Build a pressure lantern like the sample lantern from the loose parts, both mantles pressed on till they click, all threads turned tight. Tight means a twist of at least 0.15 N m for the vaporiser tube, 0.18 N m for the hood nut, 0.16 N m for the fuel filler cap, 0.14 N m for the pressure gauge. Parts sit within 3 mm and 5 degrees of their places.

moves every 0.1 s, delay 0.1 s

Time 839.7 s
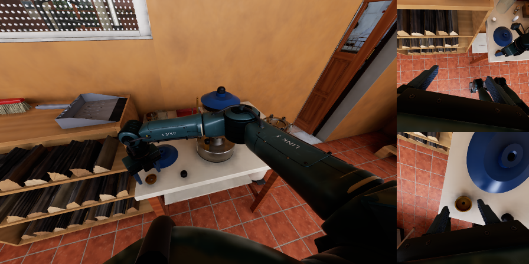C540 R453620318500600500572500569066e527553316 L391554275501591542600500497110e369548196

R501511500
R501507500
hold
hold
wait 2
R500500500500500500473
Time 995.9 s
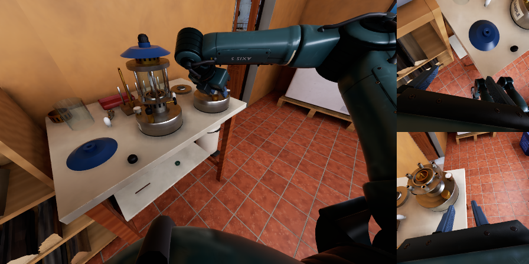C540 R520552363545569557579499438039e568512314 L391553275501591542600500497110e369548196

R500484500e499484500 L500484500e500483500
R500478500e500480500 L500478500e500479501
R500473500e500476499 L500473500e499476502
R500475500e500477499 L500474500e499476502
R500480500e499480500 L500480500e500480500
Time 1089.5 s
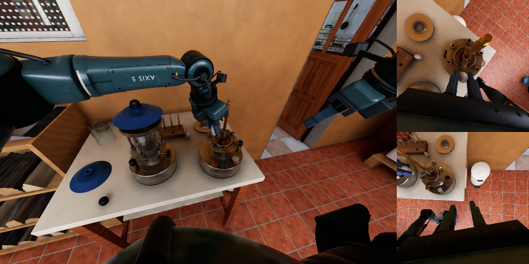C540 R575554319479591537588501548032e632543253 L514572334527594521561500420019e431520291

hold
hold
L506501505
L513502509500501500500
L514505509
L510507507
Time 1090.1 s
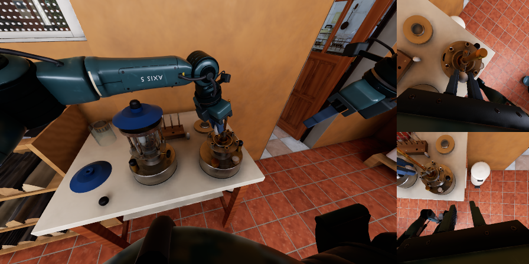C540 R575554319479591537588501548032e632543253 L517573337528594520560500420019e434521292

L505509504
L501509502
L500506500
hold
L500500500
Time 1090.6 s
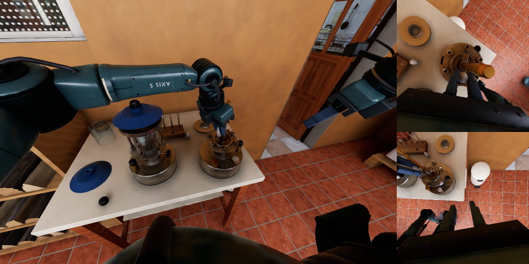C540 R575554319479591537588501548032e632543253 L519577338528594521560500420019e438524293

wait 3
L500504500
L500508500
L500510500
L500509500500500500500
L500510500
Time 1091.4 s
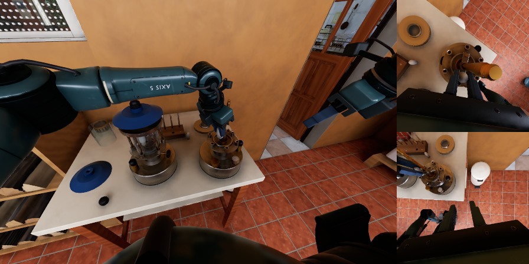C540 R575554319479591537588500548032e632543253 L519578339528593521560500420019e437525293

L500509500
L500504500
L500499500
L500495500
L500491500
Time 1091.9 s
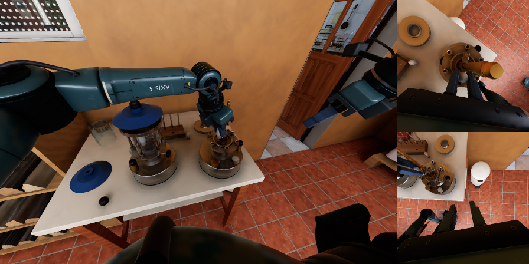C540 R575554319479591537588501548032e632543253 L519578338528594521560500420019e437524293

L500492500
hold
hold
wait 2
L500502500
L500505500
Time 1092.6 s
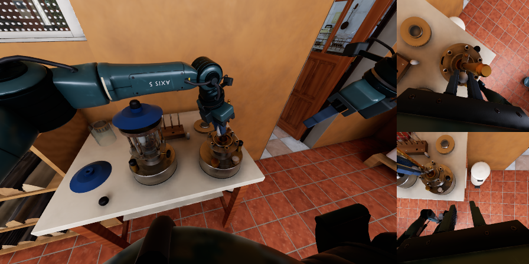C540 R575554319479591537588501548032e632543253 L519576338528594521560500420019e437524293

L500507500
L500506500
hold
hold
hold
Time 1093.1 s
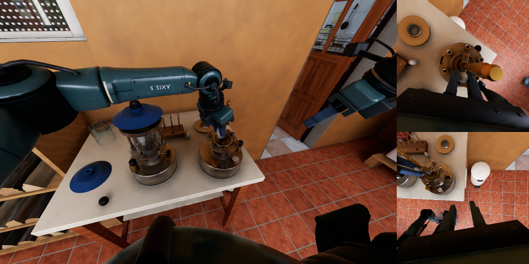C540 R575554319479591537588501548032e632543253 L519578338528594521560500420019e437525293

hold
hold
L500501500500500500512
hold
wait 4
L493495494
